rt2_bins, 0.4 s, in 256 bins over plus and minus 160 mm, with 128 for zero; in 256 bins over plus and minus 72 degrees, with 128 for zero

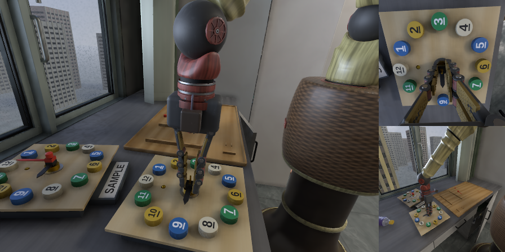R 410 530 77, 0 0 -100, -98 -21 0, 16. Base. Camera 300 835 334, 34 -86 -39, -92 -38 5

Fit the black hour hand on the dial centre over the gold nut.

0 129 129 130 128 128 128 195 128 128 128
